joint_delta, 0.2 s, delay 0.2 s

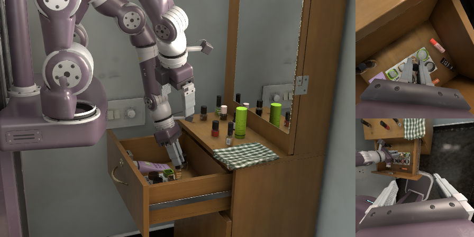R joints 4 -4 15 137 45 32 116, 322 -125 943, 16 36 -92, 39 -88 -28, 94. L joints 2 18 95 56 121 15 24, 392 153 640, 31 -21 -93, -56 -83 0, 17. Torso joints 629. Base. Camera 79 -1214 1299, 21 92 -34, 98 -21 2

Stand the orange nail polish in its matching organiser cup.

R500501501499501500499500 L501516490500520504479483 B500500500
